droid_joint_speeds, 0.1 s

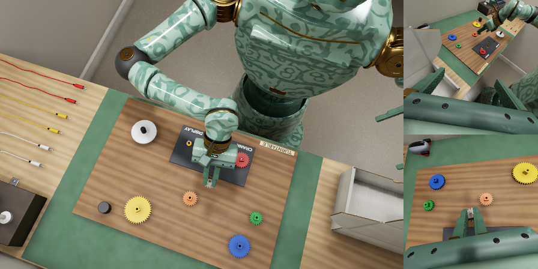R joints 97 35 -79 117 87 -104 -79, 574 -100 898, 55 11 -83, 20 -98 1, 13. L joints 31 61 38 140 -103 116 -35, 364 271 1053, 42 -65 -63, -82 -57 4, 110. Torso joints 190. Base. Camera 764 -58 1739, -34 -12 -93, -37 93 1

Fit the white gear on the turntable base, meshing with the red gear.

[0.03, -0.02, -0.11, 0.58, 0.07, -0.13, 0.36, 1.00, 0.00, 0.00, 0.00, 0.00, 0.00, 0.00, 0.00, 0.00, 0.000, 0.000, 0.000, 0.00]
